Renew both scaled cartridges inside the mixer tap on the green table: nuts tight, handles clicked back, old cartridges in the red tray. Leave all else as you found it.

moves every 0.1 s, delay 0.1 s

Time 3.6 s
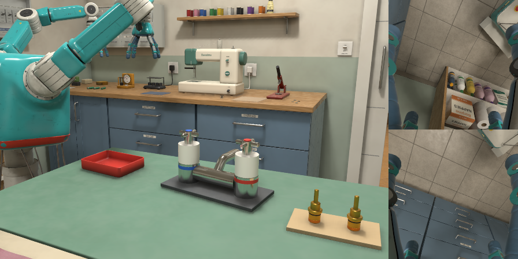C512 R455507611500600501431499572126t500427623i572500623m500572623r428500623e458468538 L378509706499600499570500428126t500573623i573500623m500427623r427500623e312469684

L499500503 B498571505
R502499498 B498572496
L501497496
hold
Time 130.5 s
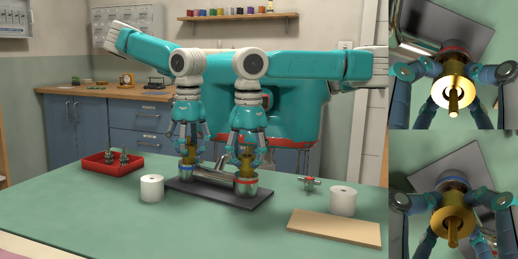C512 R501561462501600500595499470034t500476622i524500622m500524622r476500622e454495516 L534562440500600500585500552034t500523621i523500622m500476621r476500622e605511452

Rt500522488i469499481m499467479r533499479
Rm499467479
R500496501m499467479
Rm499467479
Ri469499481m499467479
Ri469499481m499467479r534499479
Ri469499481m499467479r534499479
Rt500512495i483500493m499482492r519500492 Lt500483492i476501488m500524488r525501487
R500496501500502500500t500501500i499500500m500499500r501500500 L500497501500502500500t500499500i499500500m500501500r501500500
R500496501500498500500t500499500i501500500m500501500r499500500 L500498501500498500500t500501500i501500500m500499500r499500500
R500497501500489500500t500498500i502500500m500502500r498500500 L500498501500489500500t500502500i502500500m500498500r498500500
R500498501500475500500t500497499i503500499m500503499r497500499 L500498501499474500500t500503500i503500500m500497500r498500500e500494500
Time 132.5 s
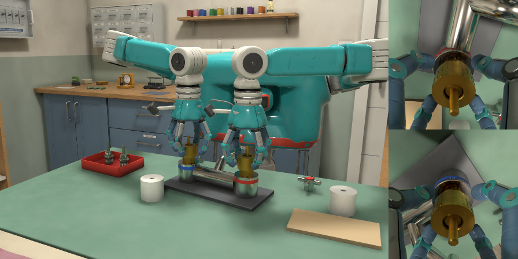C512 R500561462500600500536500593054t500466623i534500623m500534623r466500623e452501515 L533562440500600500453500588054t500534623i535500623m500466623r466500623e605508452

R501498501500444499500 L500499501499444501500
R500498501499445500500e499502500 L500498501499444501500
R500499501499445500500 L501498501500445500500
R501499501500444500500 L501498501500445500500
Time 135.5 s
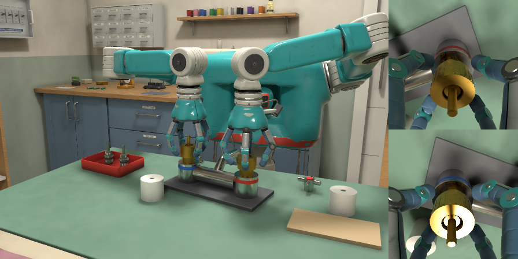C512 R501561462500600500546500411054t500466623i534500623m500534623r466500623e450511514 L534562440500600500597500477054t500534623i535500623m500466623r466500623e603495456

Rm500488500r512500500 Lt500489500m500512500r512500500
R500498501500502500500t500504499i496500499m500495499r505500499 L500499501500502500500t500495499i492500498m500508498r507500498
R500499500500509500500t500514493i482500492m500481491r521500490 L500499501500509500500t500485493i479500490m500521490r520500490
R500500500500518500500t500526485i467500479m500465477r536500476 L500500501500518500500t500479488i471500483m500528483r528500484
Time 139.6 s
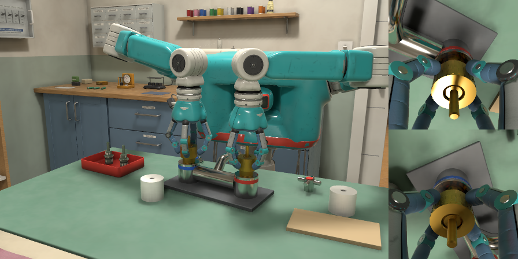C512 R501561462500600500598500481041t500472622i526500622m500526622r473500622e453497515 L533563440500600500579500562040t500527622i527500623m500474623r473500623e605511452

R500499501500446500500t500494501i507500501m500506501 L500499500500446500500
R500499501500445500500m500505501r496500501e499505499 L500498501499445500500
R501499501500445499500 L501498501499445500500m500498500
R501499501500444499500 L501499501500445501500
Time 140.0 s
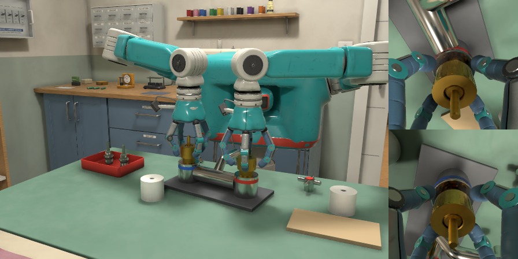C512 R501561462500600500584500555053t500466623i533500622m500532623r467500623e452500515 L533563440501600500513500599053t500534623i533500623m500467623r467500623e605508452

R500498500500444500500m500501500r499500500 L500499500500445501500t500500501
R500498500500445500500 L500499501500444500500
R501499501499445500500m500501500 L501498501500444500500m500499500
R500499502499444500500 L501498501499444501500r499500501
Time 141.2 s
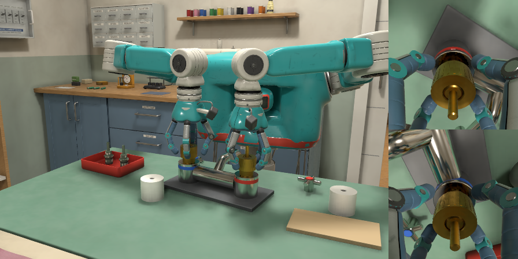C512 R501561462500600500400500505055t500466623i534500623m500534623r466500623e451507514 L534563440500600500431500428055t500534623i534500623m500466623r465500624e604503453

R501499501500449499500 L500499501500450501500
R500498501500457499500 L500498501499457501500
R500498501500474500500 L501498501500474500500
L501499501500491500500
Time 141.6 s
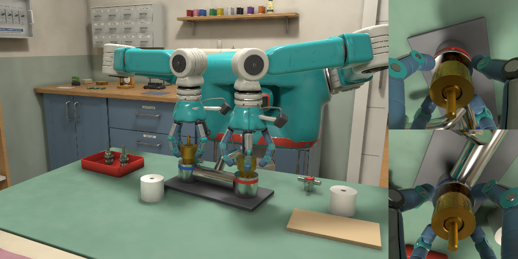C512 R501562462501600500424501436055t500466623i534500623m500534623r466500623e450509514 L533563440500600500499500400055t500534623i534500623m500466623r465500624e604501454

L500499501
R500498500500500500500 L500499501500500500500
hold
hold
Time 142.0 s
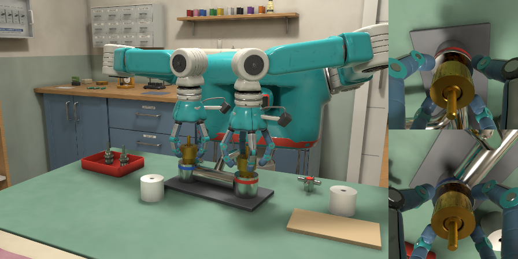C512 R501561462500600500429500429055t500466623i534500623m500534623r466500623e450509514 L533563440500600500507500400055t500534623i534500623m500466623r465500624e604501454

R501499501500498500500t500504500i497500500m500496500r504500500 L500498501500498500500t500495500i497500501m500503501r505500500
R500499501500497500500t500512500i489500500m500488500r512500500 L500498501500497500500t500487500i489500501m500511501r513500500
Rt500512500r512500500 Li488500500m500511500
R500499501499502500500t500504499i495500499m500495499r505500499 L501499501500502500500t500494500i494500500m500506500r506500500
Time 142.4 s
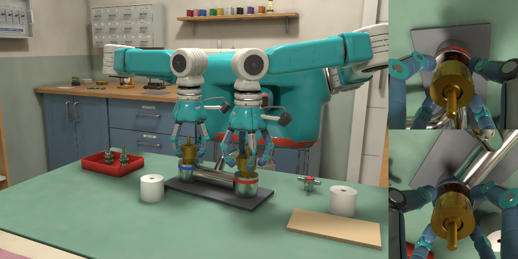C512 R501561462500600500431500428046t500471623i531500623m500530623r470500623e451509514 L533563440500600500509500400046t500528624i531500624m500469624r470500624e604501454

R501499501499509500500t500514493i480500491m500479490r521500490 L501499501500509500500t500497499i497500499m500502499r502500499
R501500501500518500500t500525485i467500479m500464477r536500477 L500500501500518500500t500488495i483500493m500516494r516500493
R501499501500534500500t500523487i470500482m500467480r533500480 L500500501500534500500t500479489i472500485m500528486r528500485
R501498501500548500500i470500482m500467480r533500480 L501499501500548500500t500477487i469500482m500531482r531500482
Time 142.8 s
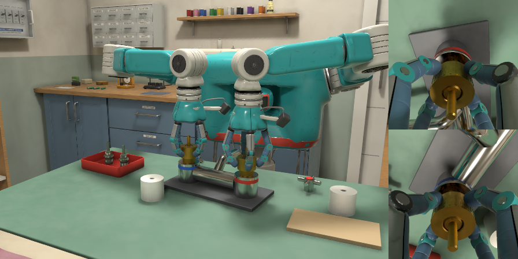C512 R501562462500600500422500438035t500477622i523500621m500525622r475500622e450509514 L533563440500600500496500400037t500524624i525500624m500474623r475500623e604501454

R501498501500554500500t500525485i466500478m500463476r536500476 L501499501500554499500t500480490i473500486m500527486r526500486
R501498501500555500500t500524487i468500480m500465478r535500478 L501498501500556499500t500484492i478500489m500523489r522500489
R501498501500556500500e502492500 L501498501500556500500t500483492i476500489m500524489r524500489
R501498501500556500500t500526484i465500476m500462474r538500474 L501498501500556500500t500481491i474500487m500526487r526500487
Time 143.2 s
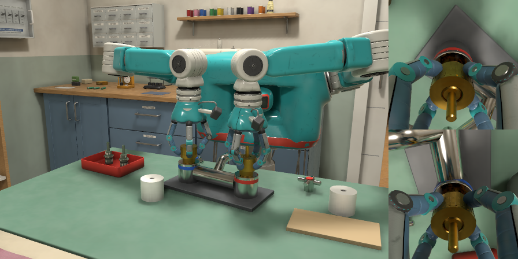C512 R501562462500600500400500509034t500477622i523500621m500525622r476500622e450508514 L533563440501600500427501431035t500523623i524500623m500475623r476500623e604504453

R501498502500556500500t500529481i461500472m500459469r541500469 L501498501500556500500t500482492i475500488m500525488r525500488
R501497502500556500500t500530479i460500469m500457466r542500466 L501498500500555500500t500481491i474500487m500526487r526500487
R502497502501555501500r542500467 L501498500500555500500t500482492i476500488m500525488r524500488
R502497502501555500500 L501498500500555500500t500481491i474500487m500526487r526500487
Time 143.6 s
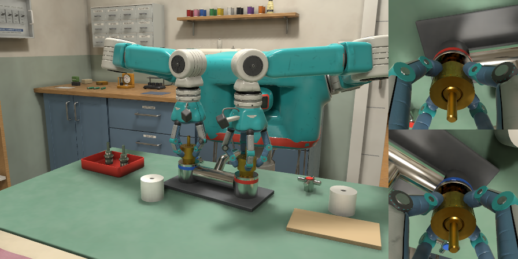C512 R501562462501600500441501581034t500477622i523500621m500525622r476500622e451505514 L533563440500600501400500508035t500523623i524500623m500475623r476500623e605506452

R502497502500556500500 L501498500500556500500t500479489i472500484m500529484r529500484
R502497502500556501500 L501498500499556500500t500477487i469500482m500531482r531500481
R502497502500555501500 L501498500499555500500t500476487i468500481m500533481r532500481
R502497501500555500500 L501498500500555500500r533500480
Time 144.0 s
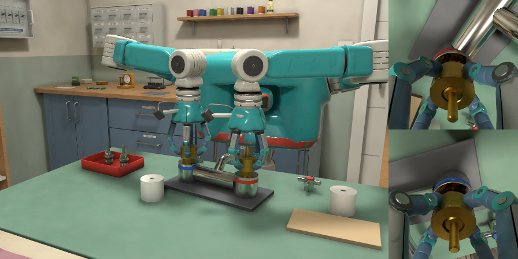C512 R500562462500600500521500598034t500477621i523500621m500524622r476500622e451503514 L533563440500600500440500580034t500523623i524500623m500475623r476500623e605508452

R502497501500556500500 L500498499500556500500t500475486i467500480m500533480
R502497501500556500500e503490501 L500497499500556500500
R502497501500555500500 L500497500500556500500
R502497501500553500500 L500497500499553500500
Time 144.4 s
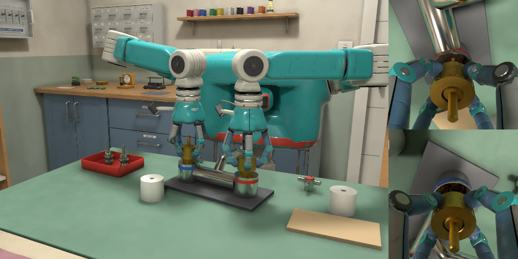C512 R500562462500600500587500550034t500477621i523500621m500524622r476500622e452500515 L534563440500600501519499598034t500523623i524500623m500475623r476500623e605510452

R502497501500543500500 L500497500499543500500
R502497500500530500500 L499497500500530500500
R502497500500516500500 L499497500500517500500
R502497500500506500500
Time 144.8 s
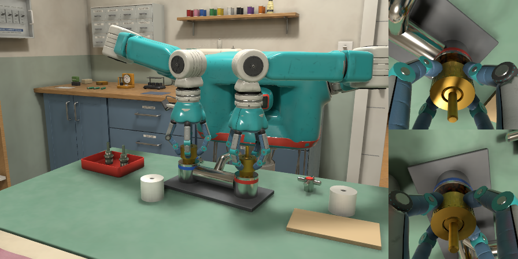C512 R501562462500600500599500490034t500477621i523500621m500524622r476500622e453497515 L534563440501600501572499569034t500523623i524500623m500475623r476500623e605511452

hold
hold
R502497500500509500500
R502497500500515500500
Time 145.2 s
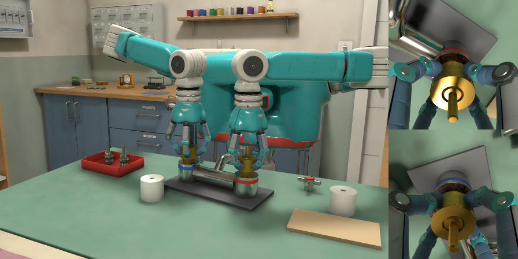C512 R501562462500600500599500485034t500477622i523500621m500524622r476500622e453497515 L534563440501600501575499566034t500523623i524500623m500475623r476500623e605511452

R502497500500512500500
hold
Rt500531480m500459468
hold
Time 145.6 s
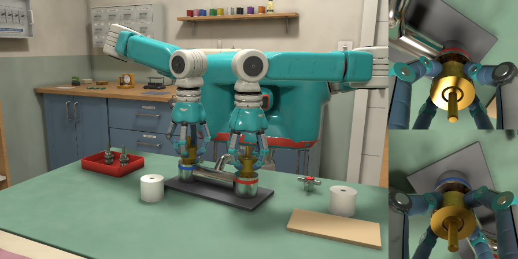C512 R501562462500600500596500472034t500477622i523500621m500524622r476500622e453497515 L534563440501600501575499566034t500523623i524500623m500475623r476500623e605511452

R501497500500503500500 L499497500499504501500
R501497500500510500500 L499497500499509501500
R501497500500516500500 L499497500500514500500
R501497500499516500500 L499497500500511500500
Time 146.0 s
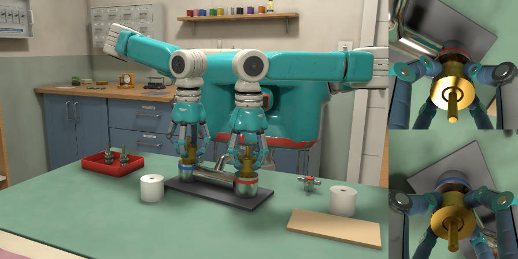C512 R501562462500600500594500465034t500477622i523500621m500524622r476500622e453497515 L534563440500600500579500561035t500523623i524500623m500475623r476500623e605511452

R501497500499512500500
hold
Lm500534479r534501479
hold
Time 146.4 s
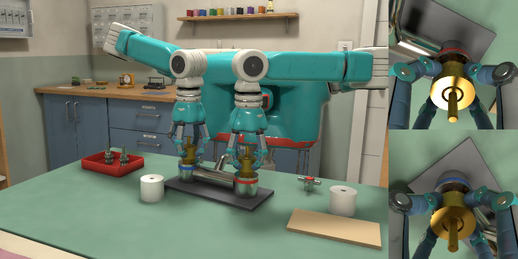C512 R501562462500600500589500455034t500477622i523500621m500524622r476500622e453496515 L534563440501600501582499558035t500523623i524500623m500475623r476500623e605511452

hold
R501496500t500517492i476500488m500475487r525500487 Lt500486494i481500492m500519492r519500492
R501495500t500499500i499500500m500499500r501500500 L499496500t500499500i499500500m500501500r501500500
R501494500t500499500i501500500m500501500r499500500 L499494500t500501500i501500500m500499500r499500500
R501490500t500498500i502500500m500502500r498500500 L500490501t500502500i502500500m500497500r498500500
R501481500500502500500t500498500i502500500m500503500r498500500 L500479501t500502499i503500499m500496499r497500499
R500473501t500493500i507500500m500508500r492500500 L500468501t500507499i507500499m500492500r493500499
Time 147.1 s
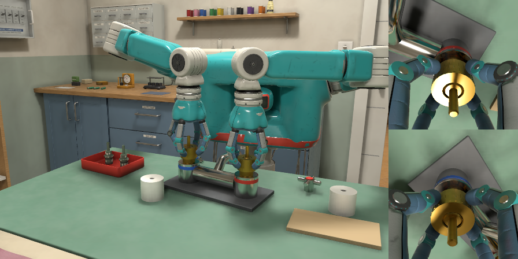C512 R501560462500600500588500453039t500473622i526500622m500526622r474500623e454495515 L534561440500600500583499556040t500527624i527500624m500473623r474500624e605510452

R499468501t500482500i518500500m500517500r483500500 L502464501t500516499i515500500m500485500r485500500
R498467499t500485500i516500500 L505465500t500515500i515500500m500486500r484500500e503478504
R493471493t500491500i511500500m500511500 L515473496500499500500m500490500e512483501
R487479488r495500500 L525482492500497500500i505500500r494500500
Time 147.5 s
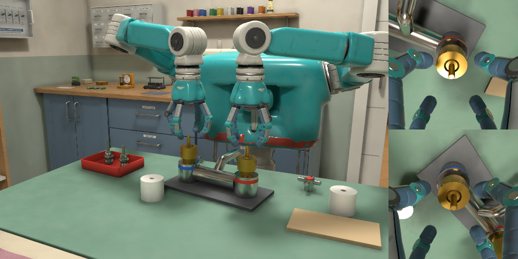C512 R500548461500600500588500452067t500458623i540500623m500539623r461500623e454489517 L534548440500600500583500555066t500540623i539500623m500461623r462500623e605502453

R481488481i502500501 L536492489500495500500
R476495476 L545496486500494500500
R472500474 L549498485500493500500
R471504473 L551499484500493500500
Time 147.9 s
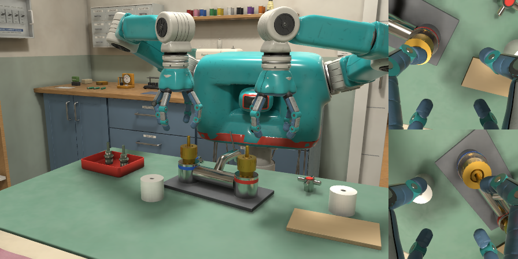C512 R492542454501600500588500452074t500456623i545500623m500544623r456500623e456490516 L549543435500600500580500561074t500544623i544500623m500456623r456500623e619500452

R475515476 L550499485500494500500
R481524481 L548501485500494500500
R488533489 L543509487500493499500
R494537495 L536520489501493499500
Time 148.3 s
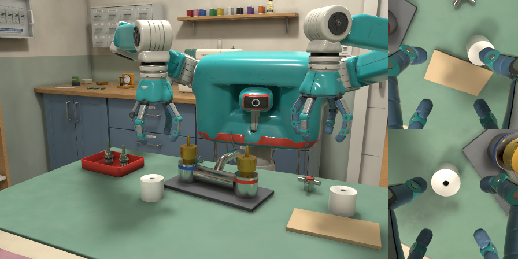C512 R481549443500600501588500452074t500456623i545500623m500544623r456500623e459497512 L571544427500600500573501568074t500544623i544500623m500456623r456500623e638502453

R498533499 L524531493500494500500
R500525501 L513539496500495500500
R501513501 L505537500500496500500
L501530501500497500500e502511499
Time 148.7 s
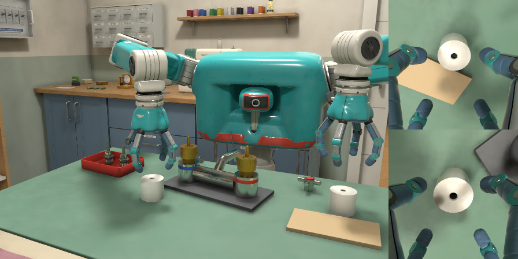C512 R480563442500600500588500452074t500456623i545500623m500544623r456500623e458504510 L582557424500600500566500575074t500544623i544500623m500456623r456500623e648508454

L500516501500498500500
L500504501
hold
hold
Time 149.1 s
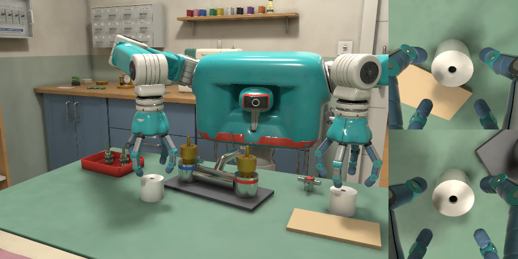C512 R480564441500600500588500452074t500456623i545500623m500544623r456500623e458504510 L582565424500600501564500577074t500544623i544500623m500456623r456500623e648511453

R501508501t500504501i496500500m500496501r504500501 L499507500t500496500i496500500m500504500r504500500
R501517500t500505501i495500500m500495501r505500501 L499517500t500495500i495500500m500505500r505500500
R501521500t500505500i495500500m500495500r505500500 L499521500t500495500i495500500m500505500r505500500
R501519500t500505500i495500500m500495500r505500500 L500519501t500495500i495500500m500505500r505500500
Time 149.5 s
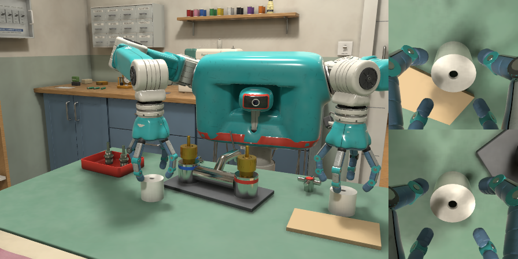C512 R480568441500600500588500452069t500459624i542500623m500541623r458500623e458507510 L582569424500600501564499577069t500541623i541500623m500459623r458500623e648513453

R500515502t500505500i495500500m500495500r505500500 L501515501t500495500i495500500m500505500r505500500
R500509501t500505500i495500500m500495500r505500500 L501509501t500495500i495500500m500505500r505500500
Rt500506500i495500500m500495500r505500500 L500503501t500495500i495500500m500505500r505500500
R500500501t500506500i494500500m500495500r506500500 L500500501t500495500i495500500m500505500r505500500
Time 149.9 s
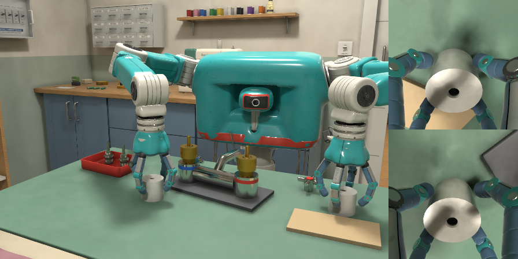C512 R480576441500600500588500452057t500465623i537500623m500536623r464500623e458510509 L582577424500600501564499577057t500535623i536500623m500464623r464500623e648516453

Rt500501500i494500500m500495500r506500500 Lt500495500i495500500m500505500r505500500
Ri494500500m500495500r506500500 Lt500494500i495500500m500505500r505500500
Rt500502499i498500499m500498499r502500499 Lt500500499i499500500m500501500r502500500
Rt500512496i486500495m500486495r514500495 Lt500491497i487500496m500513496r513500496
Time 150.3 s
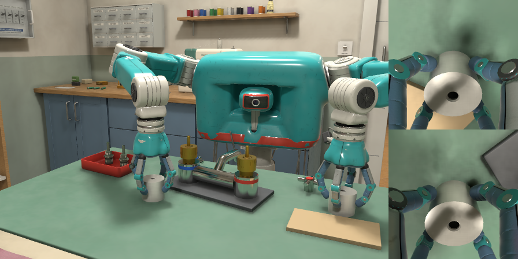C512 R480576441500600500588500452050t500468623i532500624m500532624r469500624e458510509 L582577424500600501564500577050t500531624i532500624m500468624r468500624e648516453

Rt500520492i474500488m500474489r526500488 Lt500482493i475500490m500525490r525500490
R501496501t500524489i467500483m500467484r533500483 L500496501t500475489i467500483m500533483r533500483
R501484501t500523490i468500484 L500484501i468500484m500532484r532500484
R500471500 L500470501t500477489r531500484
R500459501r531500484 L500457501
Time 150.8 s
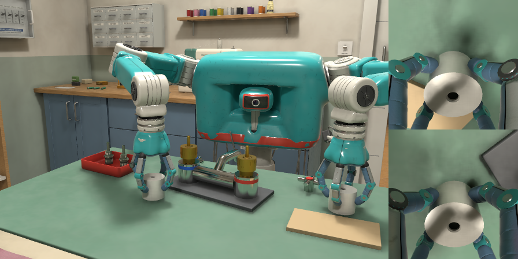C512 R480574441500600500588500452046t500471622i530500622m500530623r471500623e458509509 L582575423500600501564499577046t500529623i530500623m500470623r470500623e648515453

R500451501 L500449501
R501450502500499500500 L498447502500499500500
R503452503500497500500 L493449504500498500500
R507458508500492500500 L482456507500496500500e480477499
